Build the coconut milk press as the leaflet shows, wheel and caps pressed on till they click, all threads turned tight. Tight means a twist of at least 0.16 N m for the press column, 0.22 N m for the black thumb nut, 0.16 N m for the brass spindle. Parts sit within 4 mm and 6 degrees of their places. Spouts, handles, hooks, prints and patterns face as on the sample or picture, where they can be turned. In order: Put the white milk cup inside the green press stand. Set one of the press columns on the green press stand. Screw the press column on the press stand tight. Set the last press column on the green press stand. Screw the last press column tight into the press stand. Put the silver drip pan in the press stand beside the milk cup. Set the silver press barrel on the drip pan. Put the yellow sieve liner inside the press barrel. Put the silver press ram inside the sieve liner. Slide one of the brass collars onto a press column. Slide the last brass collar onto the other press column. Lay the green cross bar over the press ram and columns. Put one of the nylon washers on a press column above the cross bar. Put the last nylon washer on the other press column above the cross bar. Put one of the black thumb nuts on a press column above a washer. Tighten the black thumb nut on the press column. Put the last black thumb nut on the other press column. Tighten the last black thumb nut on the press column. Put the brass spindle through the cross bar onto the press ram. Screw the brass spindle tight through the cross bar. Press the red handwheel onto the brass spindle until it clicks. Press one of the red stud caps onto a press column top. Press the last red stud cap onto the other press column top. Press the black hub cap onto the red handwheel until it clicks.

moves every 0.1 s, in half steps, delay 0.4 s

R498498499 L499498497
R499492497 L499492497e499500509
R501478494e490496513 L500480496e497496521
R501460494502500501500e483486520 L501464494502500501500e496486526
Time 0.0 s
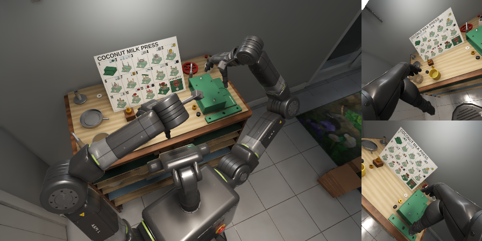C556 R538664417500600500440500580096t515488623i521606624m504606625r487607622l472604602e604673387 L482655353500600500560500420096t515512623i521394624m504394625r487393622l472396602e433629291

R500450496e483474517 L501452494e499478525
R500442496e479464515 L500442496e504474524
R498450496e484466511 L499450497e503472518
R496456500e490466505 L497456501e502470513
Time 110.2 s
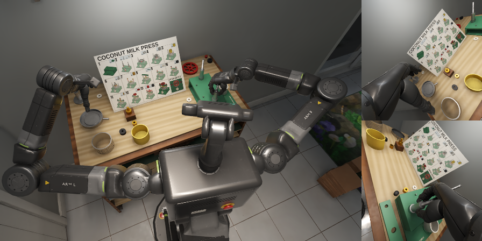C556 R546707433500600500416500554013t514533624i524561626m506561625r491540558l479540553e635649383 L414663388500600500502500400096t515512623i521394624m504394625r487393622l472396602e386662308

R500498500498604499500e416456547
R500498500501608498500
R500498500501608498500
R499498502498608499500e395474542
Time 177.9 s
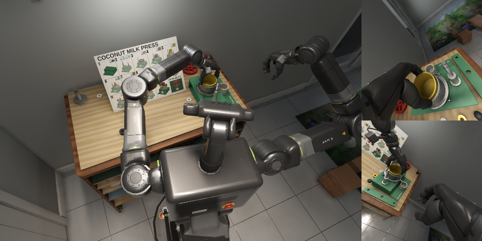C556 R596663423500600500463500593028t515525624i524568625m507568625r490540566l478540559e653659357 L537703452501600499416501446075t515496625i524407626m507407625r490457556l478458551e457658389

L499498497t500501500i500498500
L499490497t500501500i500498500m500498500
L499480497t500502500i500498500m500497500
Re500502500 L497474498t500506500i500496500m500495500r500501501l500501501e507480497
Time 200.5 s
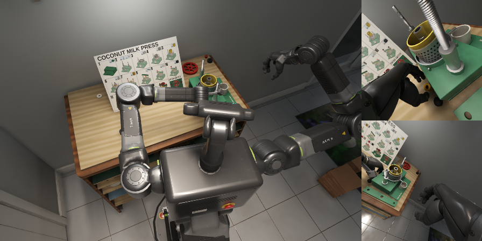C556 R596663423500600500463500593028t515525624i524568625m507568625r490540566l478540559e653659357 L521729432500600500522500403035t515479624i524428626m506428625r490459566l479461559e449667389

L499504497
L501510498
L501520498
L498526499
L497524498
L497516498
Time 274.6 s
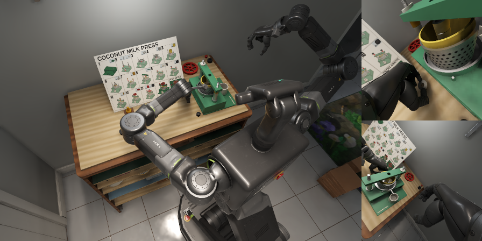C556 R588663461500600500429500571043t515518625i523576626m506576626r490541566l479539560e667658424 L511729446512599501506501400011t518472607i518436608m506457568r490460561l479460555e456673359

L550424479e516452512
L563418477t499496497m500499498r499499498l500499498e525444517
L570418477
L574420477
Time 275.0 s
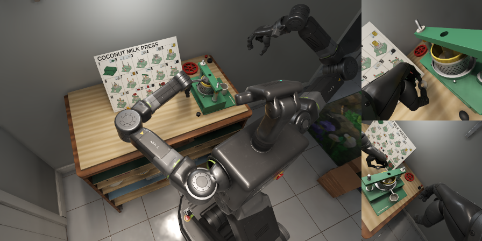C556 R588663461500600500429500571043t515518625i523576626m506576626r490541566l479539560e667658424 L512715443512599501506500400011t518472607i518436608m506457565r490459558l479459553e455665358

L577422476
L574430477
L567444477
L552468483
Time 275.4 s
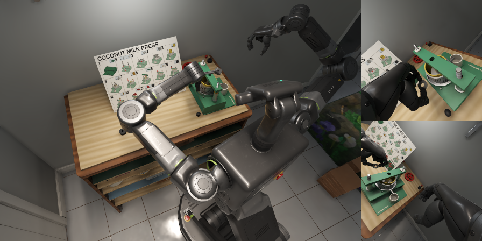C556 R588663461500600500429500571043t515518625i523576626m506576626r490541566l479539560e667658424 L526698438512599501506500400012t517472607i518436608m506456563r490458556l478458551e462654362

L536492487
L519510492
L505518496
L499516497
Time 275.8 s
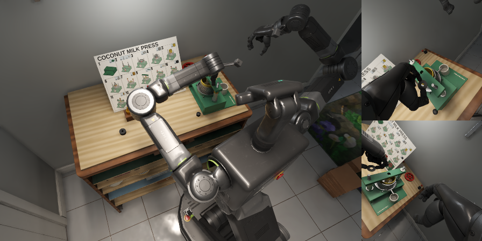C556 R588663461500600500429500571043t515518625i523576626m506576626r490541566l479539560e667658424 L542685434512599501506500400012t517472607i518436608m506456563r490458556l478458551e470646367

Le502498501
hold
hold
hold
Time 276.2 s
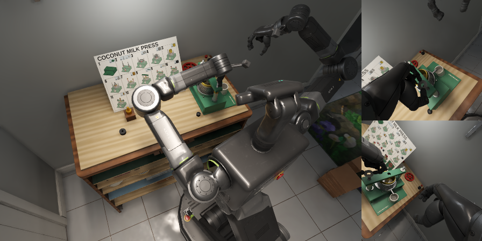C556 R588663461500600500429500571043t515518625i523576626m506576626r490541566l479539560e667658424 L546687433512599500506500400012t517472607i518436608m506456563r490458556l478458551e472647368

hold
hold
hold
hold
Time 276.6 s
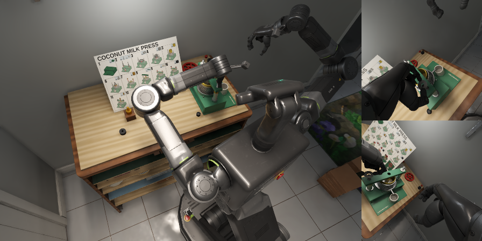C556 R588663461500600500429500571043t515518625i523576626m506576626r490541566l479539560e667658424 L546688433512599500506500400012t517472607i518436608m506456563r490458556l478458551e472647368

hold
hold
L496504500492500490500
L493508500485500482500
L493510500489500487500
L496508500
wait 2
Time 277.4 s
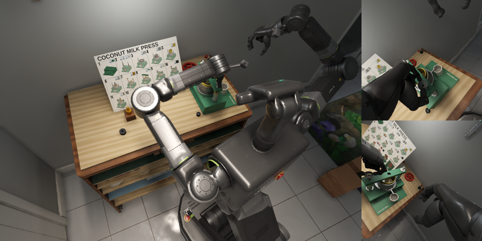C556 R588663461500600500429500571043t515518625i523576626m506576626r490541566l479539560e667658424 L545689433519598495505494400012t517472607i518436608m506456563r490458556l478458551e470649368

hold
hold
hold
L499508497
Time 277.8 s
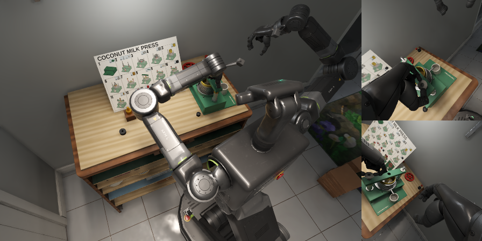C556 R588663461500600500429500571043t515518625i523576626m506576626r490541566l479539560e667658424 L545690433520598493505492400012t517472607i518436608m506456563r490458556l478458551e470651368

L499516497
L499522497
L499524497
L499518497
L499510497
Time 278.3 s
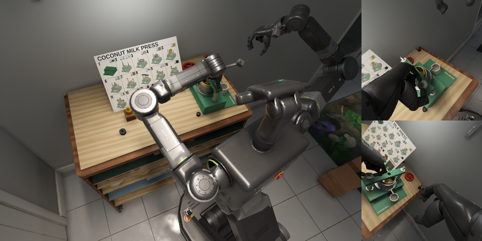C556 R588663461500600500429500571043t515518625i523576626m506576626r490541566l479539560e667658424 L545692433521598493505492400012t517472607i518436608m506456563r490458556l478458551e469652368

L499506497
L498506499
Lt498496497m500499500r500499500
hold
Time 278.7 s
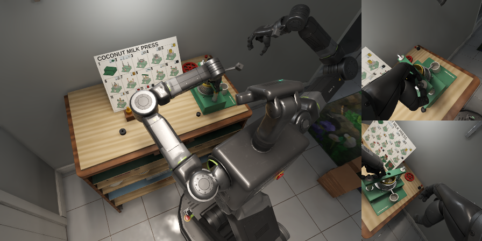C556 R588663461500600500429500571043t515518625i523576626m506576626r490541566l479539560e667658424 L545696433520598493505492400012t517472607i518436608m506456563r490458556l478458551e469654368

hold
hold
hold
R494504506t500499500m500501500 Lt500498499i501503499
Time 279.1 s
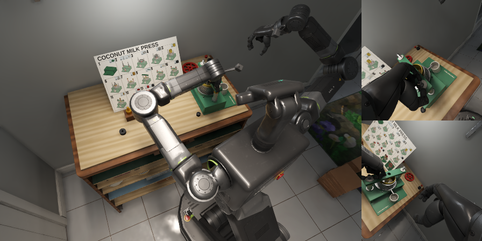C556 R588663461500600500429500571043t515518625i523576626m506576626r490541566l479539560e667658424 L545696433521598494505492400012t517472607i517436608m506455563r490458556l478458551e469655368

R487514513500502500500 L499500497t501500500i500501500
R478530529500506500500 Lt500501500i500499500
R470542545500510500500 Lt500502500i500498500
R463554557500520500500 Lt499503500i499497500
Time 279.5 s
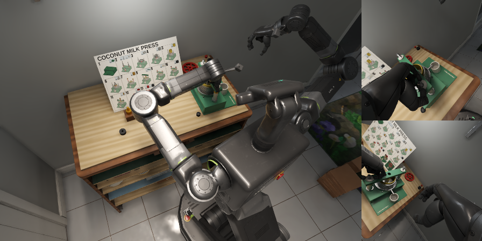C556 R588664461500600500429500571043t515518625i523576626m506576626r490541566l479539560e667658424 L545696433521598494505492400012t516472607i518436608m506455563r490457556l478458551e469655368

R457560563500528500500 L497496498t499504500i499496500
R455564567502534501500 L497486498t500504500i499492500m500501504r500500503l500501503
R455564567502538501500 L498472499m500502507r500501504
R457564568502540501500e451478531 L501456498i500497500m500502507r500502507l501502506e508474495
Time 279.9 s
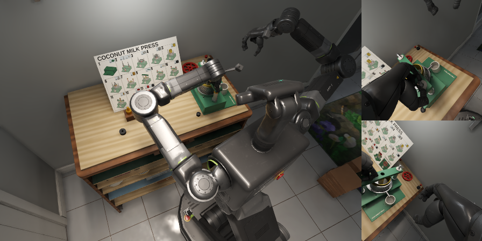C556 R582673471500600499436501577044t515517625i523576626m506577626r490541566l479539560e664657427 L545697433520598493505492400014t517474607i518435608m506455563r490457556l478458551e469654368

R457564568503542499500 L499446495m500500506l500501504e508468495
R458562566503542499500 L487452487i500501500m500500505r500500503l500500503e496476488
R456564565502540501500 L471466478r500500502l500500502e480486479
R455564567502540501500 L451474461r500500502
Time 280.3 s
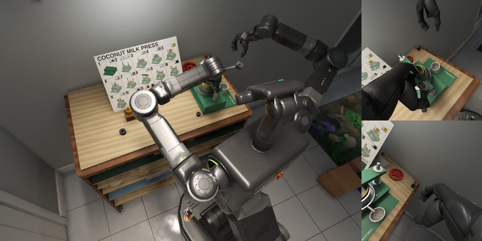C556 R573687486500600499459501591044t515517625i523576626m506577626r490541566l479539560e655653433 L545691433521598493505492400021t516478607i517427608m506457569r490459560l478460554e469651368

R455562567502540501500 L431476447502496501500
R455564567502542501500 L419478437501494503500r500500502l501500501
R455562567503540499500 L414480434500492504500r500501501
R457564568503536499500e391526523 L412480433501490505500e445492420
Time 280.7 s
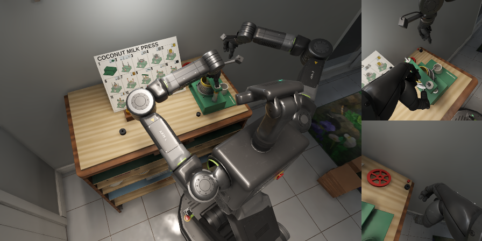C556 R564702501500600499487501599044t515517625i523576626m506577626r490541566l479539560e638651441 L539684429520598493505492400021t517478607i517428608m506457574r490459564l478460558e465648363

R459564564502532501500e389534517 L413480431500490507500
R464558556502522501500 L415482432500490507500l500501501
R469552547502512501500 L415480432500490507500
R482538529 L415480432500490507500
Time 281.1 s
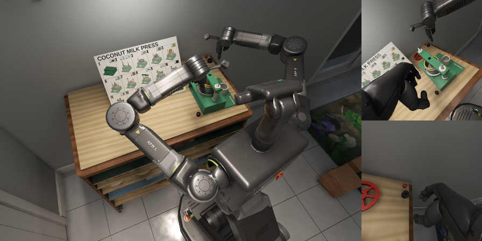C556 R556714515500600499513501599044t515517625i523576626m506577626r490541566l479539560e622654447 L523680417519598496511494401021t517478607i517428608m506457574r490460566l479460559e455648352

R492524514 L414480434500490507500
R498510503 L414480434499488506500
R498500499 L414482434499488506500e483512408
L414482434500490507500e488514404
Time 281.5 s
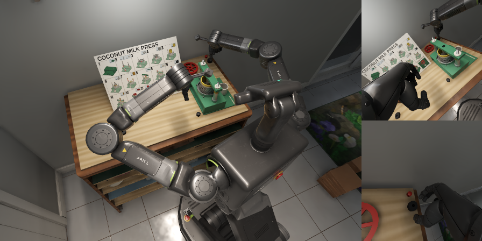C556 R549727526500600499526501596044t515517625i523576626m506577626r490541566l479539560e602662449 L504676404514599498519496402021t517478607i517428608m506457574r490460566l478461560e444648333

L414482434500490507500e495516408
L414480434499488506500
L414480434499488506500
R501498498500502500500 L415482435500490507500
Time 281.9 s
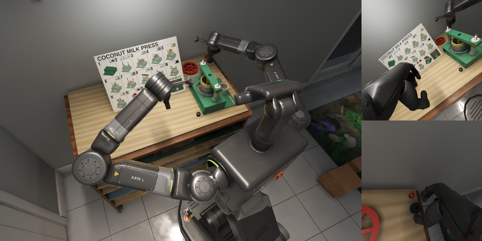C556 R548730527500600500526500596044t515517625i523576626m506577626r490541566l479539560e599665449 L482672388509600500528497404021t517478607i517428608m506457574r490460566l478461560e438651307

L417482436500490507500
L414480437499492506500
L414482437500492504500
L423484442
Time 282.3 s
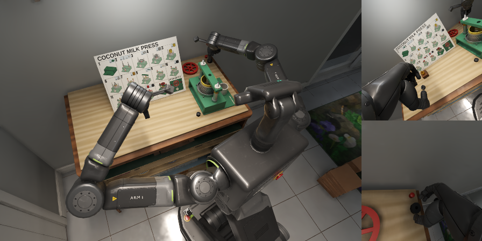C556 R548730527500600500527500596044t515517625i523576626m506577626r490541566l479539560e598665449 L462668374504600500536499407021t517478607i517428608m506457574r490460566l478461560e438657288

L433484448498498503500
L454488463
L471492478
L489496491
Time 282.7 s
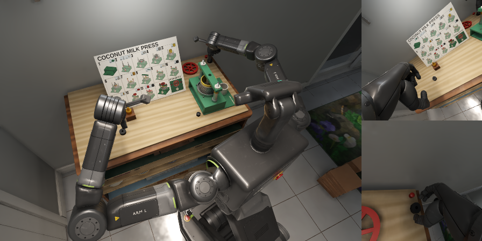C556 R548730527500600500527500596044t515517625i523576626m506577626r490541566l479539560e598665449 L444665361501600501541500409021t517478607i517428608m506457574r490460566l478461560e441662275

hold
hold
R503496499
hold
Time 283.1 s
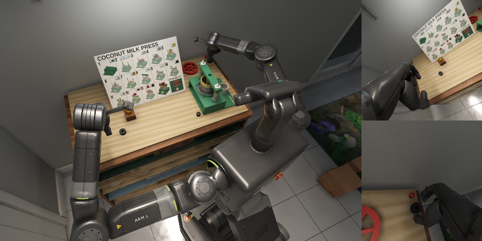C556 R548730527500600500527500596044t515517625i523576626m506577626r490541566l479539560e598666449 L436663355500600500541500409021t517478607i517428608m506457574r490460566l478461560e442663272

L504496500
L506496501
hold
hold
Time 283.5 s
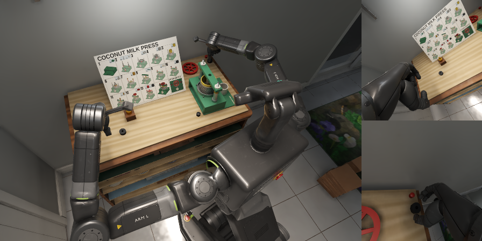C556 R548730527500600500527500596044t515517625i523576626m506577626r490541566l479539560e598665449 L436664355500600500541500409021t517478607i517428608m506457574r490460566l478461560e442663272

hold
R503504499
R503510499500498500500
R503518499
R503524499
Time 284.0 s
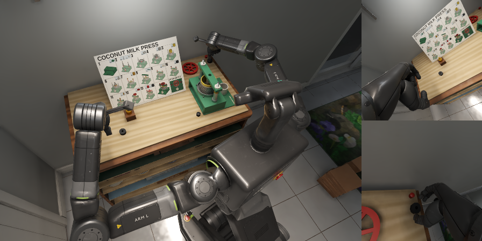C556 R548730527500600500527500596044t515517625i523576626m506577626r490541566l479539560e598665449 L436663356500600500541500409021t517478607i517428608m506457574r490460566l478461560e442663273

R501522498
R501514498
hold
hold
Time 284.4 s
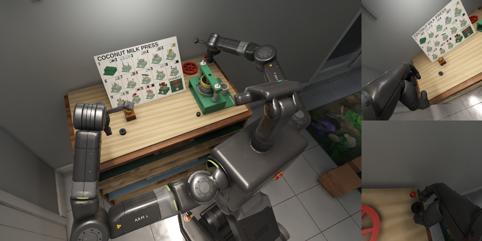C556 R548734527500600500526500596044t515517625i523576626m506577626r490541566l479539560e598668449 L436663356500600500541500409021t517478607i517428608m506457574r490460566l478461560e442663273

hold
hold
hold
hold
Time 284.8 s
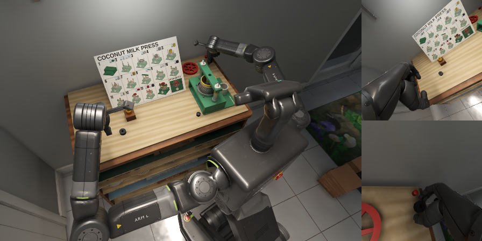C556 R548736527500600500526500596044t515517625i523576626m506577626r490541566l479539560e598669449 L436663356500600500541500409021t517478607i517428608m506457574r490460566l478461560e442663273

R502498501
R503498502
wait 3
R504500498t500506500i501493500m500494500
hold
R503500499i500493500m500494500
Rt500505499i500493499m500494499
Rt500505500i500493500m500494500
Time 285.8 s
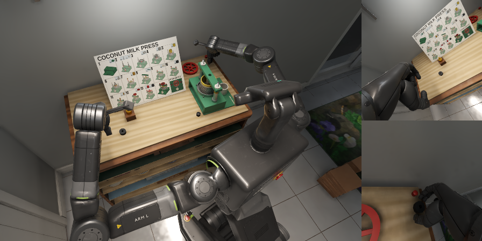C556 R548736528500600500526500596044t515517625i523576626m506577626r490541566l479539560e598669450 L436663356500600500541500409021t517478607i517428608m506457574r490460566l478461560e442663273

R501498498t500501500i500496500m500494500
Rt500499500i500499500m500495500
Rt501506499i499496499m500498499r500500499
Rt502515497i499493498m500496498r500500497l500500498
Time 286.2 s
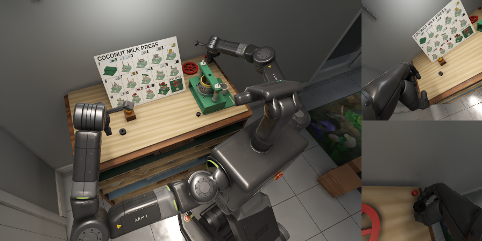C556 R548736528500600500526500596029t515524624i524568626m506568625r490541566l479539560e598669450 L436663356500600500541500409021t517478607i517428608m506457574r490460566l478461560e442663273

Rt502518496i499492498l501500497
Rt501516496m500495497r500500497
Rt501516496i499490497m500493497r500500497l501501497
R503496499t501516496
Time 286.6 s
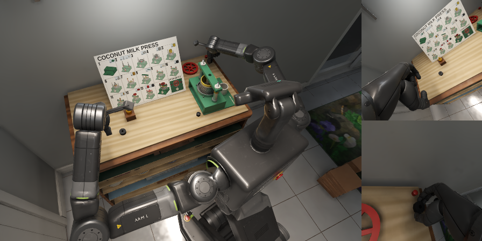C556 R548736528500600500526500596028t515523625i524565626m506565626r490541566l479539560e598669450 L436663356500600500541500409021t517478607i517428608m506457574r490460566l478461560e442663273

R503494499i498490497r500500497l500500498
Rt502517496m499492498r500500497l500500498
Rm499492497l500500498
Rt503518495i498490497r500501497l500501498
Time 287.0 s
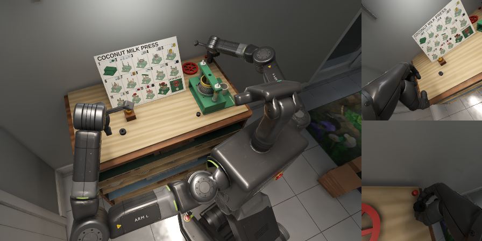C556 R548736528500600500526500596026t514525624i525565626m507566625r490541562l479540556e598669450 L436663356500600500541500409021t517478607i517428608m506457574r490460566l478461560e442663273

Rm500492497l500501498
R501494498t502519495i498489497
R501486498m500492497r499501499l500501498
R504472498t502520495r499501499
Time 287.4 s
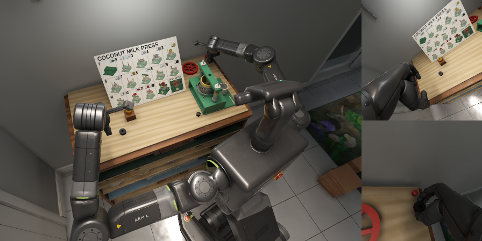C556 R548736528500600500526500596026t514524624i524565626m506565625r491540559l479540553e598669450 L436663356500600500541500409021t517478607i517428608m506457574r490460566l478461560e442663273

R506452490500494500500m500491497e521468501
R510432480500484500500r500501499e541454501
R515418472500464500500t502521494i499488496e573448499 L504498498
R518414466500446500500e591454492
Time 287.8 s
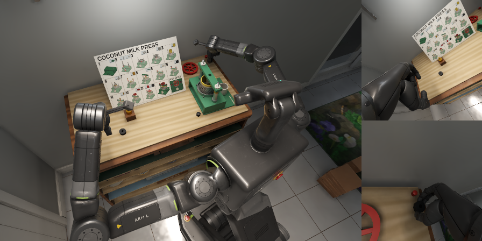C556 R548734527500600500527500596026t515525624i524565626m506565625r490542557l478541551e598667450 L436663356500600500541500409021t517478607i517428608m506457574r490460566l478461560e442663273

R517420468500438500500e585468490
R513440471498440499500e566484491
R508448475500444500500
R507458474500448500500
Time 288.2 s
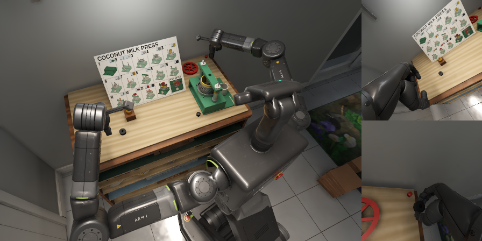C556 R550719523500600500508500600025t515525624i524565626m507565625r490543556l478542551e613657449 L436663356500600500541500409021t517478607i517428608m506457574r490460566l478461560e442663272

R505462468500448500500
R504464465499448502500
R504466463500448500500
R504468458498446499500
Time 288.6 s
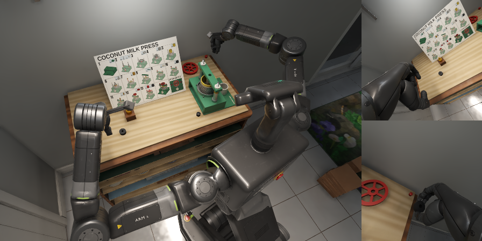C556 R552707517501600500469500595025t514525624i525565626m507565625r490543556l478542551e623654447 L437663356500600500541500409021t517478607i517428608m506457574r490460566l478461560e442663273

R502470454498442499500e520502493
R501472452500440500500e517500494
R499474448500440500500t503522494i497489497m499490496
R499476443500436500500
